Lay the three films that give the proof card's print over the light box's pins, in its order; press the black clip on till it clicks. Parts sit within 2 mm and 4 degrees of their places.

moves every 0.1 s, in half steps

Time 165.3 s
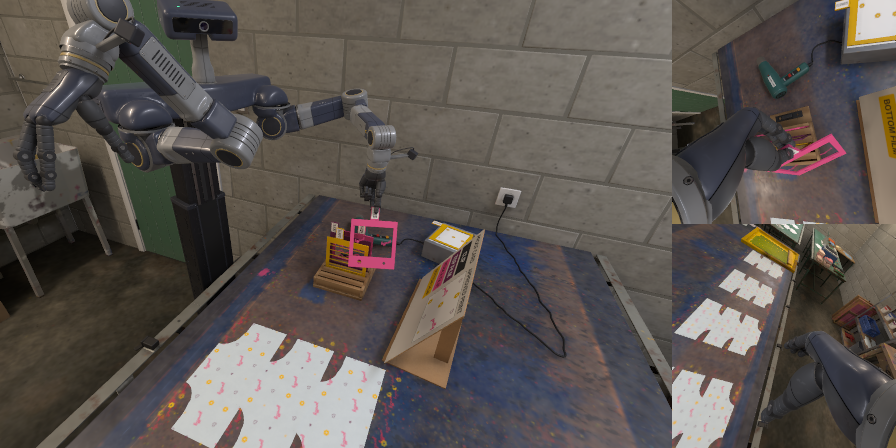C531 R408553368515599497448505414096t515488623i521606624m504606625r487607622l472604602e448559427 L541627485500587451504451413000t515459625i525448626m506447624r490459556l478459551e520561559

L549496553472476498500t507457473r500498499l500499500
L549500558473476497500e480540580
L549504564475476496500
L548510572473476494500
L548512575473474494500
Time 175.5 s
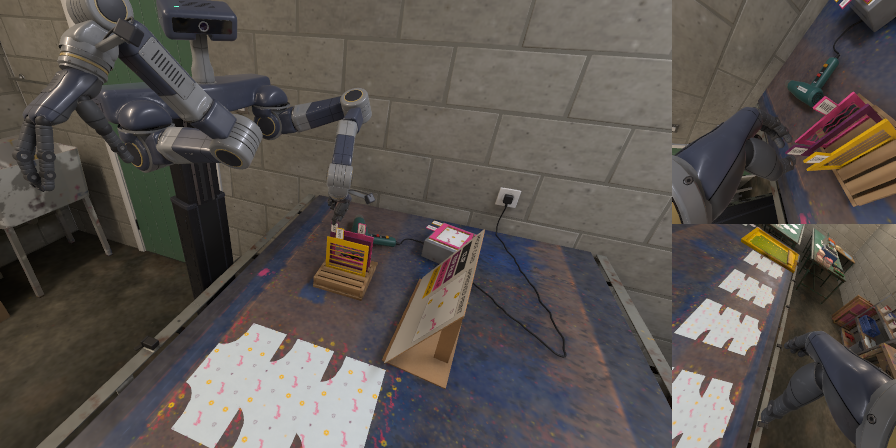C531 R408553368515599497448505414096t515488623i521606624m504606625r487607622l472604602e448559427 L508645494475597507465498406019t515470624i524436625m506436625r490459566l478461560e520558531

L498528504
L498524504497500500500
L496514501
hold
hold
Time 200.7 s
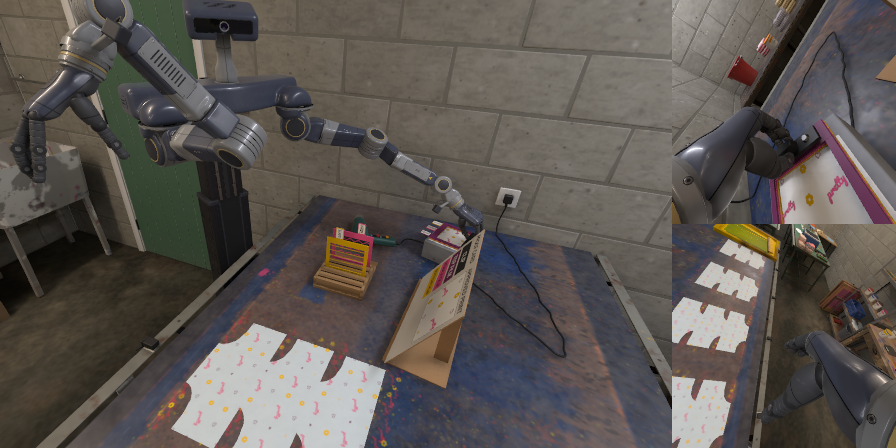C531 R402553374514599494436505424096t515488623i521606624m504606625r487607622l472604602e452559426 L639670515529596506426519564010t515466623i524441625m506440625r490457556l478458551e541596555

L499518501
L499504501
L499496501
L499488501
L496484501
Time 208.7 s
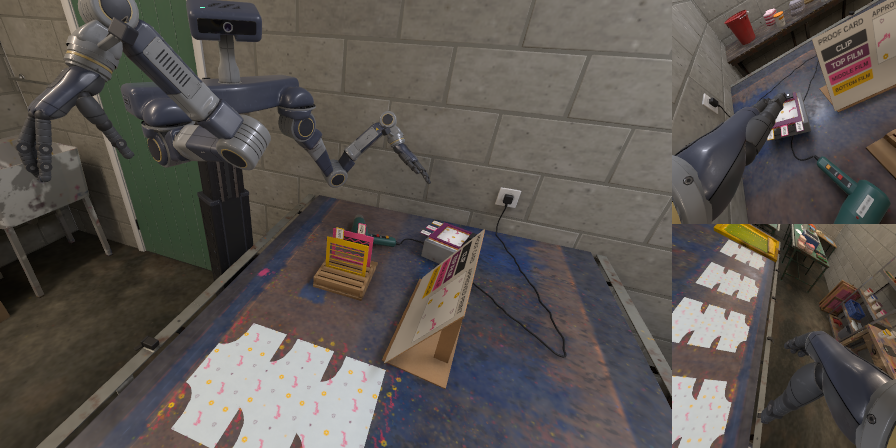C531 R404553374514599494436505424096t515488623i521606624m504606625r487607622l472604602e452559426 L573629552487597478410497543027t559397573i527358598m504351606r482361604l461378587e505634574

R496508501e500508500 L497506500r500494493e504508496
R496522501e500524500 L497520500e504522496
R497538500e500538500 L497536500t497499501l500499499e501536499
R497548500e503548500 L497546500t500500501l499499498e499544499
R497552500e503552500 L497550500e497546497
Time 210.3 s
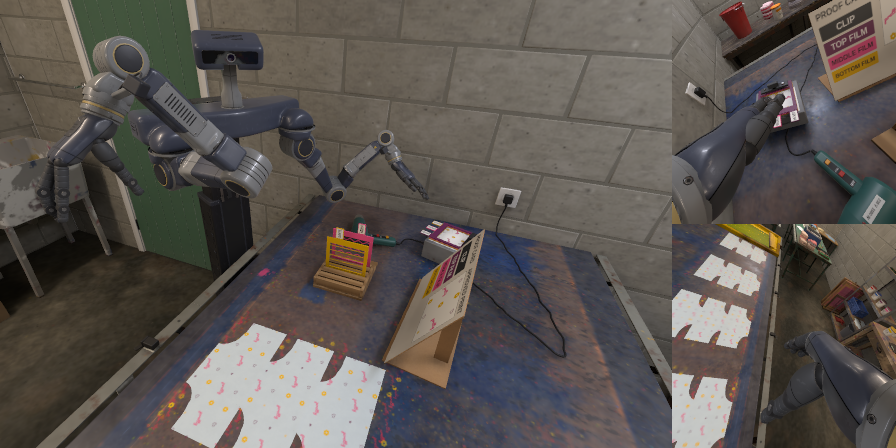C531 R404570374514599494436505424096t515488623i521606624m504606625r487607622l472604602e452576426 L573647552486597478410497543029t556396574i527357597m505347602r482355597l460377585e504653573

L497570511502506493500
L498584513502506490500
L497590511502506490500
L497590511502506490500
L498584507501504492500
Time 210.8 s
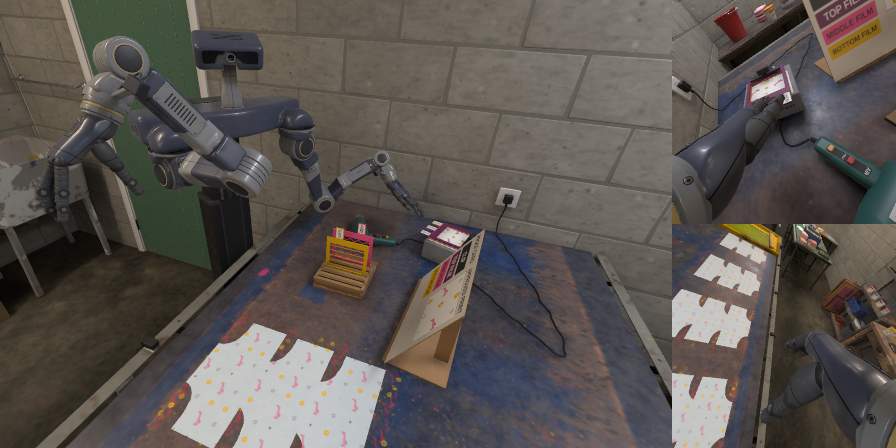C531 R404570374514599494436505424096t515488623i521606624m504606625r487607622l472604602e452576426 L573671555493598481413503549029t555396574i527357597m505347602r482355597l460376585e492662565

L500578503498500491500e468522461
L501572499495500491500e474518462
L503568495493500493500
L508560491495500494500
L513554488498500494500
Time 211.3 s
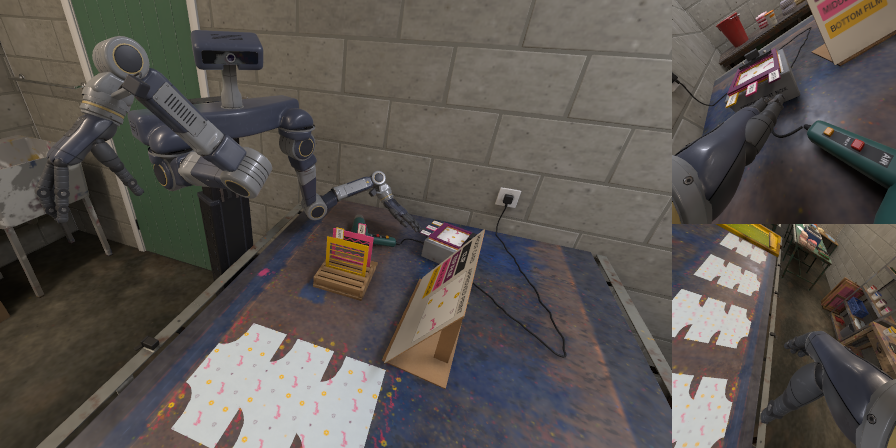C531 R404570374514599494436505424096t515488623i521606624m504606625r487607622l472604602e452576426 L575690555499597477413511549029t555396574i527357597m505347602r482355597l460376585e485666557

L519540483498500494500
L524524479496500496500
L525512477496498496500
L524506479
L521500481498500494500
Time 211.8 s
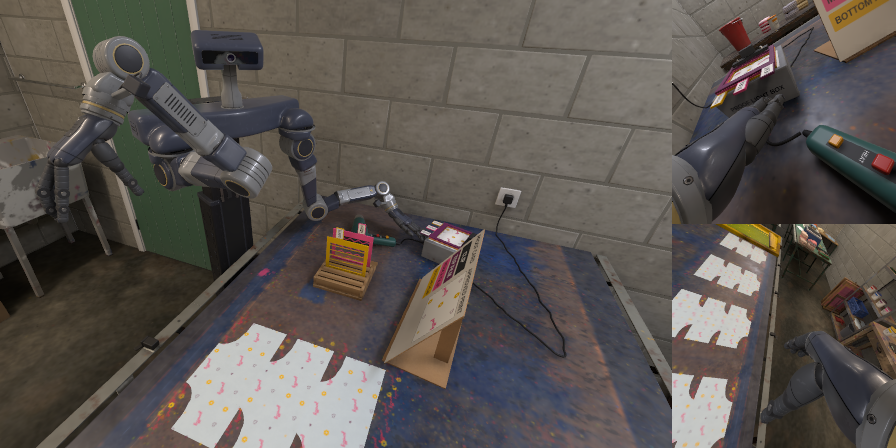C531 R404570374514599494436505424096t515488623i521606624m504606625r487607622l472604602e452576426 L582699549503596474414515548029t555396574i527357597m505347602r482355597l460376585e487665557

L521496484496500493500
L521494484495500494500
L521494481493500493500m499498498
L524498476498500494500m499494494
L527504470503500497500m499491492
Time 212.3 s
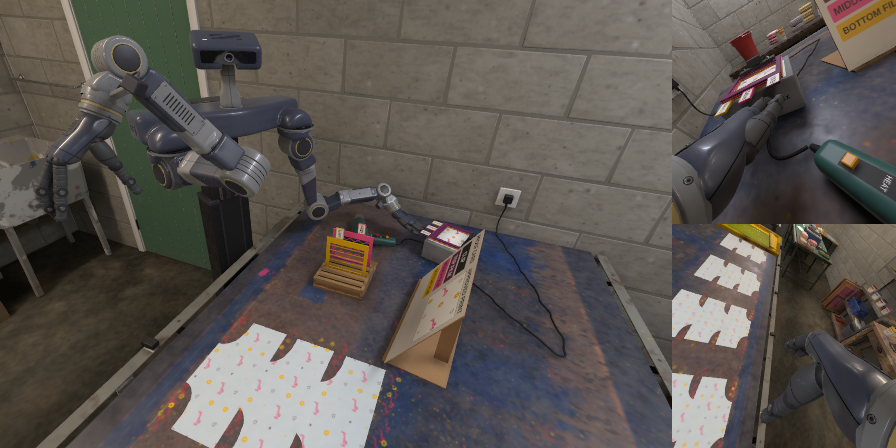C531 R403570375514599494436505423096t515488623i521606624m504606625r487607622l472604602e452576427 L587697546511595469415525546022t555396574i527358598m506360614r482355597l460376585e488665557

L530508465504500499500i499500500m498484484
L535510461504500502500m498481481
L538512458505502503500m498477477
L539508457505502503500i500495495m499475475
L539506457507502502500i500494494m500473472r500499500
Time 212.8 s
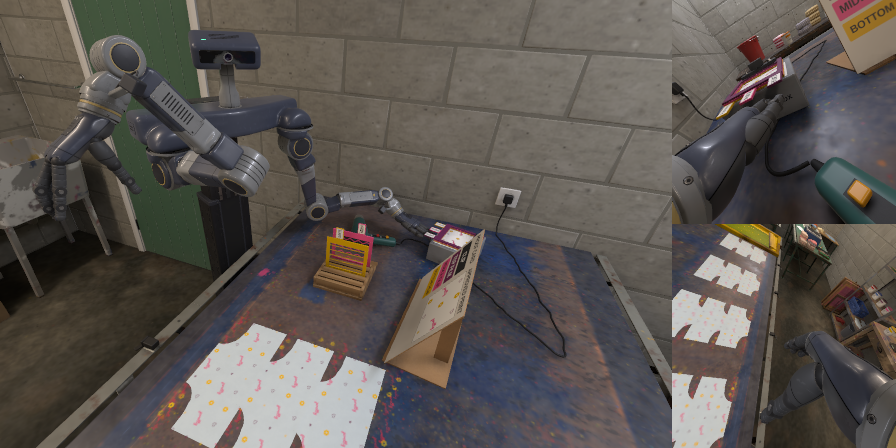C531 R402570375514599494436505423096t515488623i521606624m504606625r487607622l472604602e452576426 L592698541517594470414529543018t555396574i526361601m502364617r482356598l460376585e489665555

L541504459i500494494m501472469
L538506461507504502500i500495494m502472468r500499500
L539504463507502502500i501495494m503471466r500499499
L538500464506502500500m504472465r500498498
L542500463506504500500m504471462
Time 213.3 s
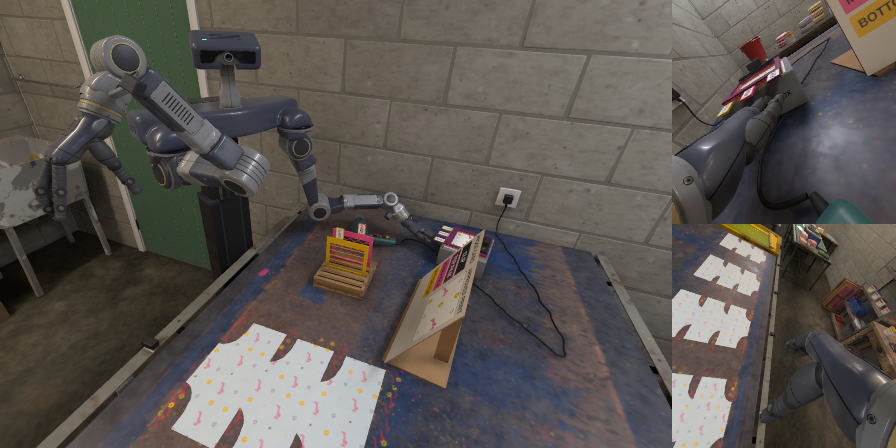C531 R402570375514599494436505424096t515488623i521606624m504606625r487607622l472604602e452576426 L599699535520594473414531541025t555396574i527354593m503359614r482355597l460376585e492665554

L542502463506504500500i500501502m503473464
L539502465506504500500i500503504m502477464
L531498472m503480466
L521494481505504503500m503483470
hold
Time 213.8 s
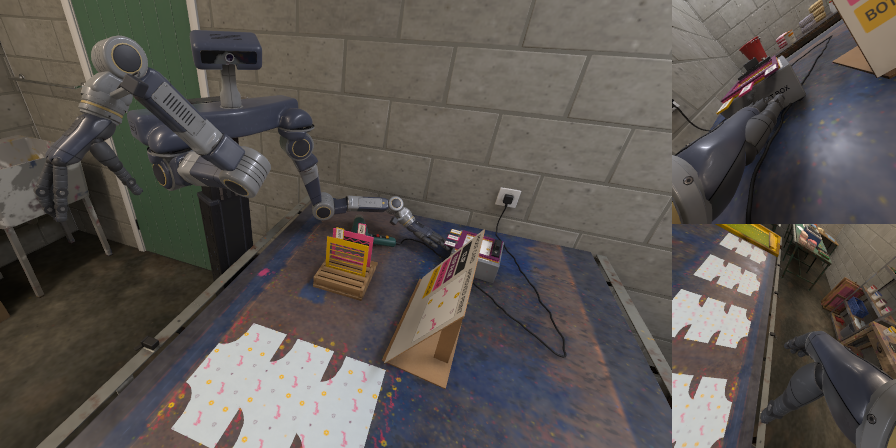C531 R403570374514599494436505424096t515488623i521606624m504606625r487607622l472604602e452576426 L604701531522594474415531542032t555396574i527356597m506342596r482354597l460376585e495663554

Lm501488477
Lm500491482
L510490494m500492483
Lm499493484
L516492488503502500500m499493486
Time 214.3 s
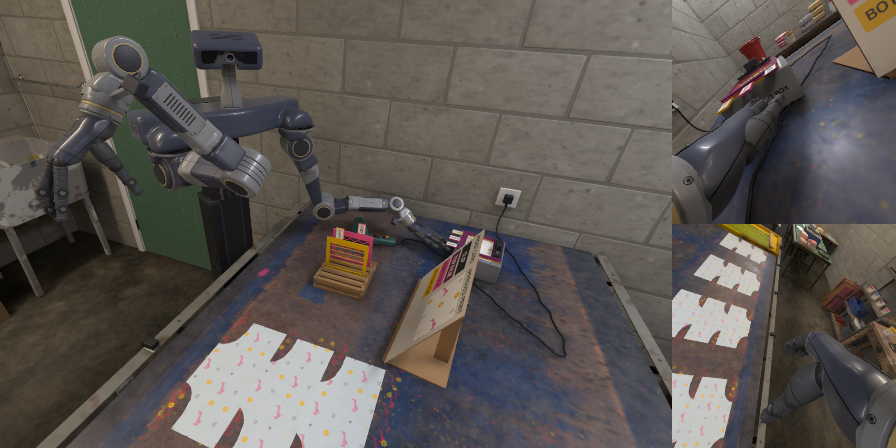C531 R403570374514599494436505424096t515488623i521606624m504606625r487607622l472604602e452576426 L604701530522594475415531542034t555396574i527356597m506337589r482354597l460376585e496663554

L525496480m499494488
L531498475506500500500m498495491
L534500472m498497493
L534504469505500503500m498498496
L536508468m498501503
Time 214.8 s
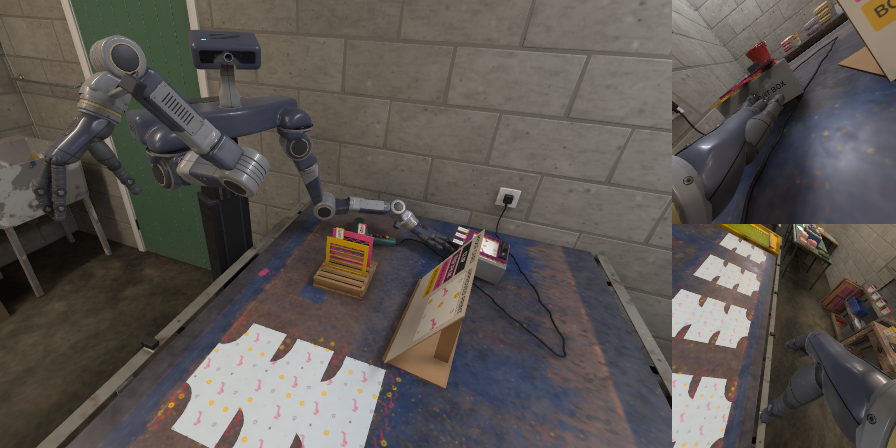C531 R402570375514599494436505423096t515488623i521606624m504606625r487607622l472604602e452576426 L609701527528593475415536539037t555396574i527356597m506331576r482354597l460376585e498663553

L535510467506502510500m498505511
L533510468505502512500m498508518
L532512466506502513500m498511524
L533516465m498514527
L535518464509504519500m499516529
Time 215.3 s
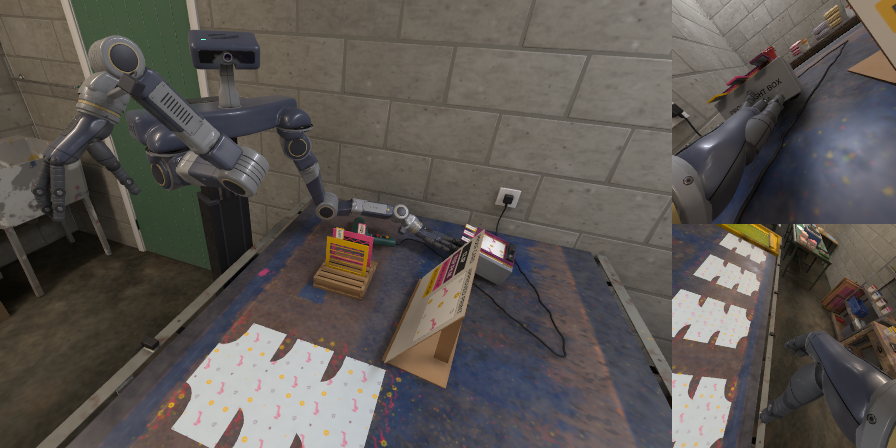C531 R402570375514599494436505423096t515488623i521606624m504606625r487607622l472604602e452576426 L615700522535590474416542534038t555396574i527356597m502330571r482354597l460376585e501662551

L535522464509504522500m501518532
L539524463510506523500m501521535
L542526463511506525500m502524536
L542528460510506526500i499500500m501526537
L542534460510506529500m501528538
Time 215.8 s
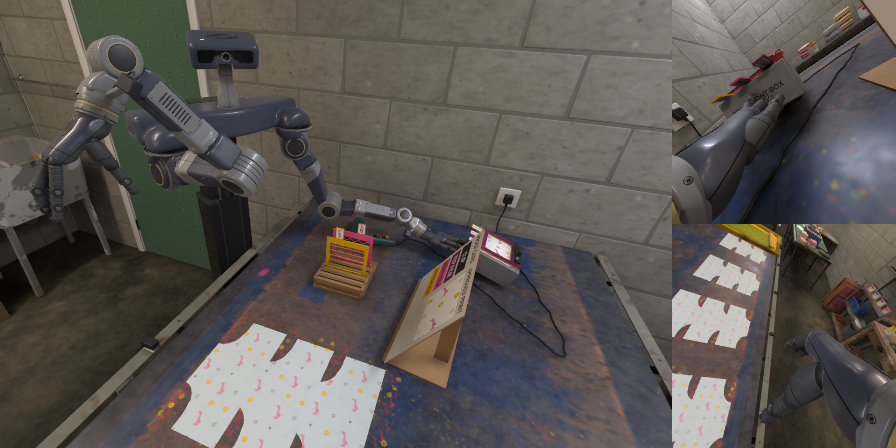C531 R401570375515599494436505423096t515488623i521606624m504606625r487607622l472604602e452577427 L621698518540588474417547529037t555396574i528356596m505332577r482354597l460376585e505660549

L544536459514508531500m500530539
L544538459517510531500i499502502m499533540
L545542457517512531500m498535541
L545544457515512532500i499503503m499535540
L546546459515512535500i499504504m498536540
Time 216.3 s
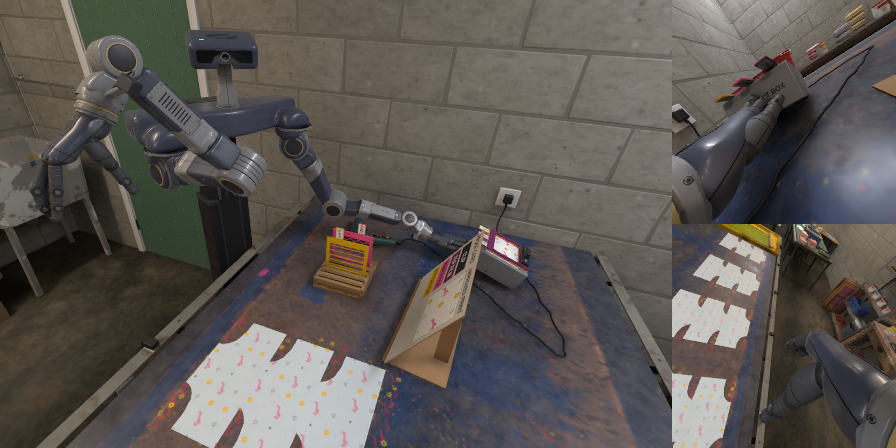C531 R401570375515599494436505424096t515488623i521606624m504606625r487607622l472604602e452577427 L626697513544586474416550524037t555396574i526354594m505333581r482354597l460376585e510657547

L546548459i500503504
L541544461516516534500i501503504
Li501504504
Li501501501m496537542
hold
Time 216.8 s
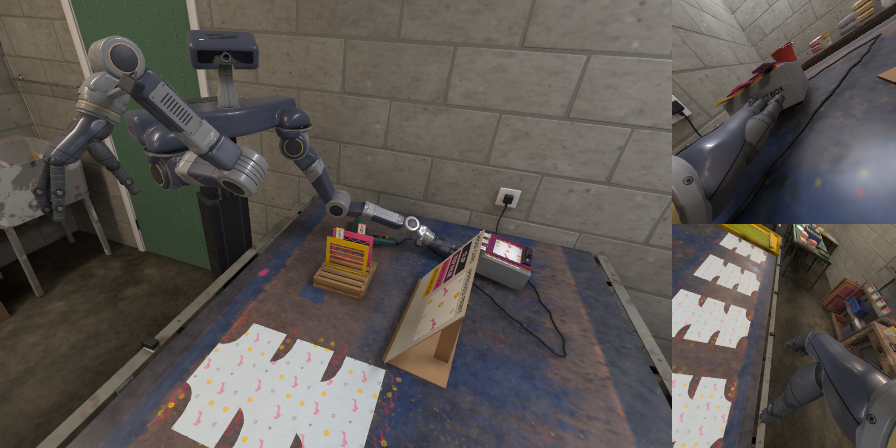C531 R402570375514599494436505423096t515488623i521606624m504606625r487607622l472604602e453577427 L629703513543587477414547520032t555396574i526358598m493340592r482354597l460376585e512656545

Li501499499m507532530
Li502499499m506518510
Li504496496m504498499r500498498
Li505494494m504483488
Li505493494m502476484r500501500
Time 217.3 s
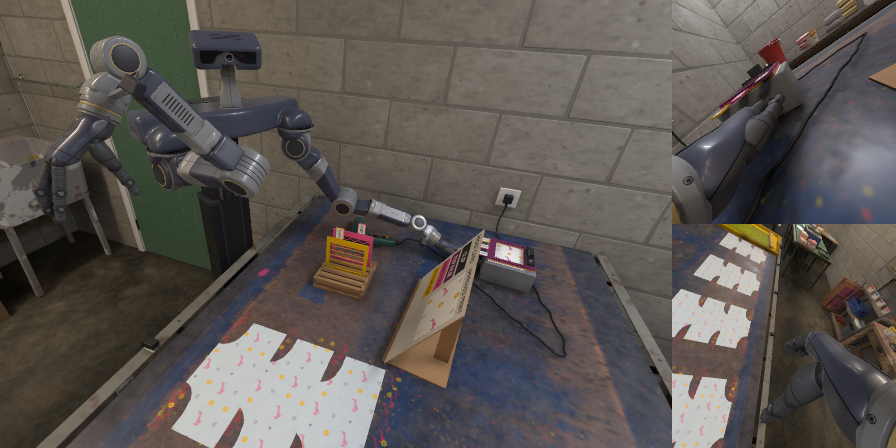C531 R403570374514599494436505424096t515488623i521606624m504606625r487607622l472604602e452576426 L631703509535591477413541528014t555396574i524362602m503373622r482353596l460376585e517652544

Li505494494r500501500
Li504494493m501484487r500502502
Li503493491m501483485
Li502495493m501480483
R504502499 L513498491i501495493m501480482
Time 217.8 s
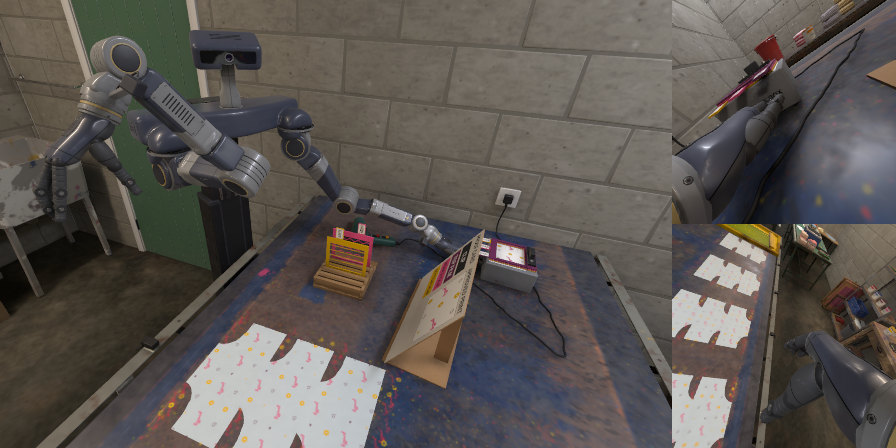C531 R403570374514599494436505424096t515488623i521606624m504606625r487607622l472604602e452576426 L631704509532592477412538529022t555396574i529355596m504363616r482355597l460376585e519651544

R504508499e500508500 Li500496494m501480481e521488503
R504518499e500518500 L515494492i499498497m501477475e518500505
R503524500e500526500 Li498499499m501477473e517512504
R503530500e500530500 Li498500500m501477472e514518504
R500532500e500534500 Li499500500m501478472e513524502
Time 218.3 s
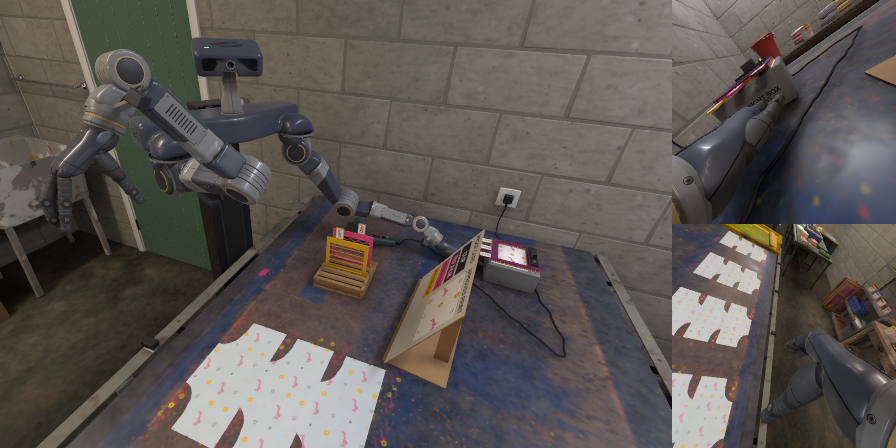C531 R403575374514599494436505424096t515488623i521606624m504606625r487607622l472604602e452582426 L631705508530593478412536530026t555396574i528354594m504357613r482355597l460376585e519656546

R500534500e500534500 Lm500479473e513524502
R500534500e500534500 Li500502502m500481473e513522502
R499530501e500530500 Lm500481474e513518502
R499524501e500524500 L512484495501500501500i500502502m499482473e514512501
R500516500e500518500 L512488495m499485476e516504500
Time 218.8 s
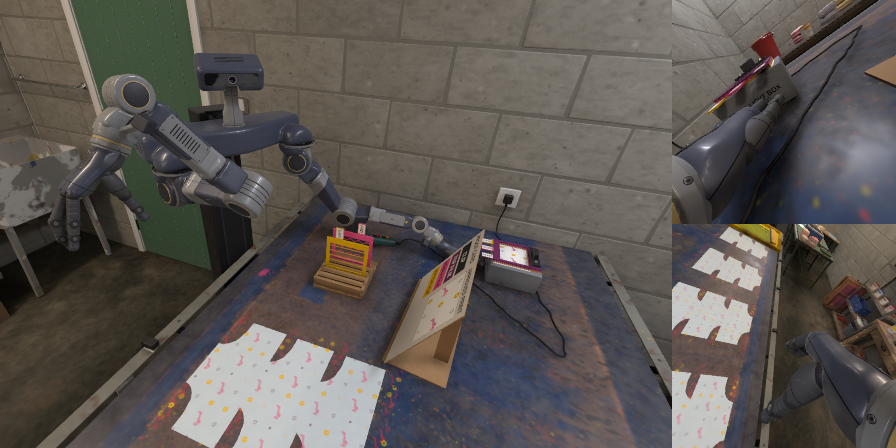C531 R403584374514599494436505424096t515488623i521606624m504606625r487607622l472604602e452590426 L631705508530593478411536530029t555396574i527356596m506347604r482355597l460376585e518665547

L511486498
hold
Lm498489482
R499502501 Lm497489481
Lm497491483
